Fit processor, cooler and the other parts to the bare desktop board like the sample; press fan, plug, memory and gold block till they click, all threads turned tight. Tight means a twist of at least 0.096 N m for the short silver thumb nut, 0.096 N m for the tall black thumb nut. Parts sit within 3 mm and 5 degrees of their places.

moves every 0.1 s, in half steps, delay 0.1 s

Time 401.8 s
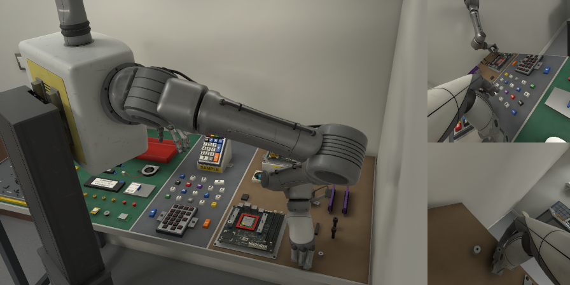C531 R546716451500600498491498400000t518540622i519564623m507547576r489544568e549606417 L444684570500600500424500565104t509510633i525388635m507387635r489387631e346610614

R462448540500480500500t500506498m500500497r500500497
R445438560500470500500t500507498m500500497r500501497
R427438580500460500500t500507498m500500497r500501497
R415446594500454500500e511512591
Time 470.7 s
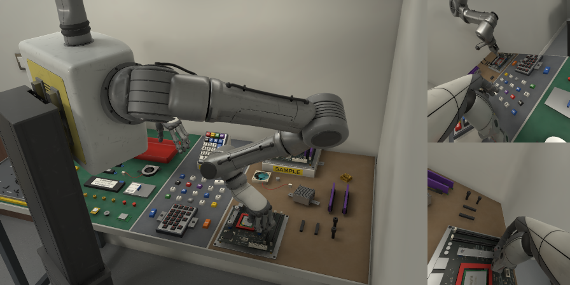C531 R517706477502600498570498429000t518543622i518568624m507548573r489545564e551607454 L444684570501600500424500565104t509510633i525388635m507387635r489387631e346610614

R493502498499500498500
R489504498498500494500
R490508500
R494510499
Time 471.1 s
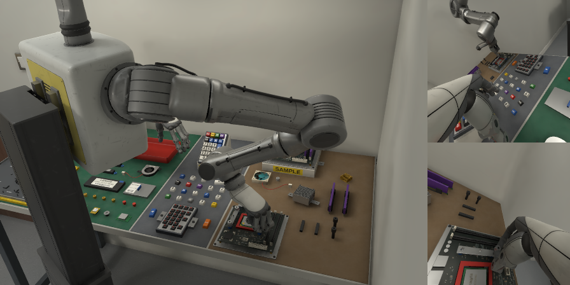C531 R515707477504600498570495429000t518543622i518568624m507548573r489545564e551608455 L444684570500600500424500565104t509510633i525388635m507387635r489387631e346610614

R499510498
R500506497
hold
hold
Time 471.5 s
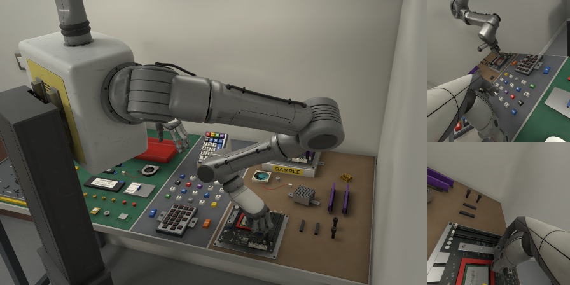C531 R515708477505600498570495429000t518542622i518567624m507548573r489545564e550610456 L444684570501600500424501565104t509510633i525388635m507387635r489387631e346610614

R501498502500548500500t500505498i501496498r500500501
R502498503500596500500t500506498i501495498m500500499r499500500
R504498505501622502500t500507498i501495498m500500497r500501498
R505498504501626502500t500508497i501494498
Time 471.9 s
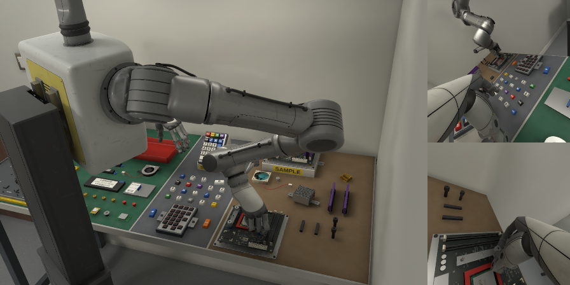C531 R515708478503600496535495406000t518542622i518567623m507548572r489545564e550611454 L443684570501600500424501565104t509510633i525388635m507387635r489387631e346610614

R507498502501626502500t500510496i501493497m500501497r500501498
R508498501501624502500t500511495i501491496r500501498
R509498499501624502500t500512495i502490496
R510498497503626500500t500513495i502489495
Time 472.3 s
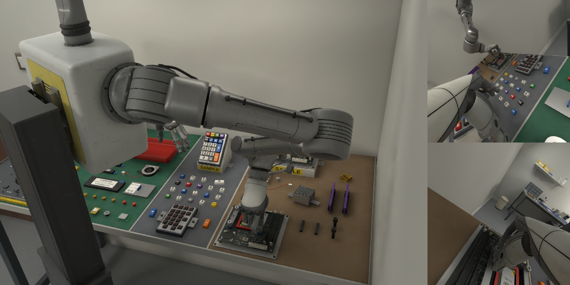C531 R516708479499600496451496413000t519543622i518566623m507549569r489547561e551610442 L444684570501600500424501565104t509510633i525388635m507387635r489387631e346610614

R511500495503626500500t500512495m500500499e494482400
R511498492503626500500t500512495e490476394
R509498489501624502500t500512495e483476391
R506498488503626500500t500512495e475476387
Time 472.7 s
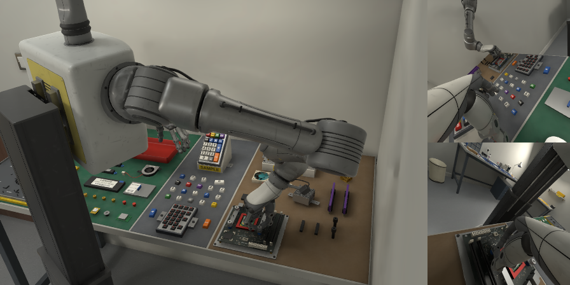C531 R517708479497600498402497482000t519544622i518566623m507549568r489547560e551606423 L444684570501600500424501565104t509510633i525388635m507387635r489387631e346609614

R505498486503626500500t500512495e470470391
R504498485502622499500t500512495e465472397
R502500486502606499500t500512495e461484409
R496498488504590499500t500510495e447510407
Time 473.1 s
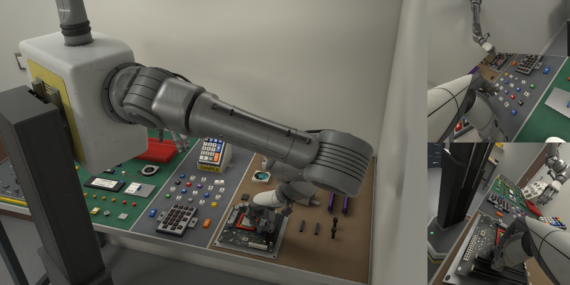C531 R519708478498600500422498563000t519545622i518567623m507549568r489547560e545601401 L444684570501600500424501565104t509510633i525388635m507387635r489387631e346610614

R496498491504580499500t499509496e428542401
R493498490503578500500t499510496e410564400
R491498491503580500500t499510496e396578408
R491498494503580498500t499510496e384588419
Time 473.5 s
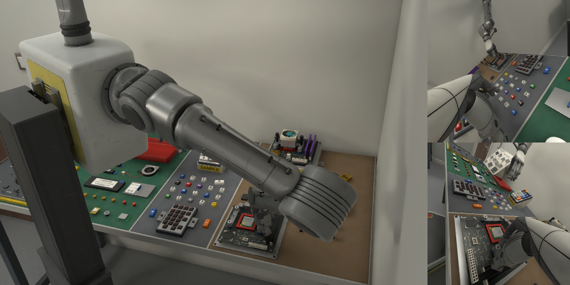C531 R519708477498600501468498595000t519545622i518567623m507549568r489547560e532607383 L444684570500600500424500565104t509510633i525388635m507387635r489387631e346610614

R489498495502590496500t499510495e354614428
R488498497502602496500t499510495e314642445
R489498495502614496500t500511494e282660476
R489498495500622497500t500512495e268666525
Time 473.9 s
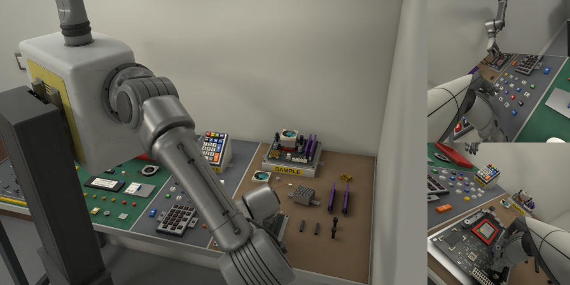C531 R518708476499600503532498595000t519544622i518566623m507549568r489547560e505628369 L444684569500600500424500565104t509510633i525388635m507387635r489387631e346610614

R489498498499626496500t500512495e272658577
R490498500498626497500t499511495e293640623
R491498504498626497500t499511495e323618658
R492498506497626500500t499511495e368592675
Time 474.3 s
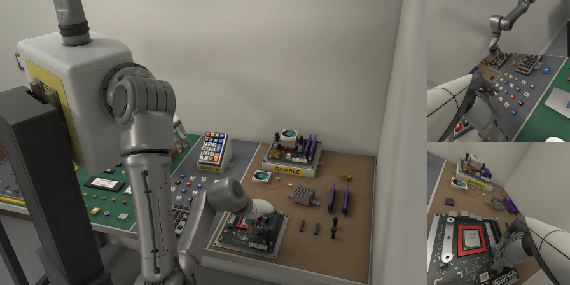C531 R516708475501600502593498537000t519545622i518566623m507549568r489547560e462659380 L444684569501600500424500565104t509510633i525388635m507387635r489387631e346610614

R493498507497624500500t499511495e450566655
R496498508497620500500t500511495e498548643
R498498507497594500500t500506498i501495498e501534620
R499496506497554500500t500501500i500500501
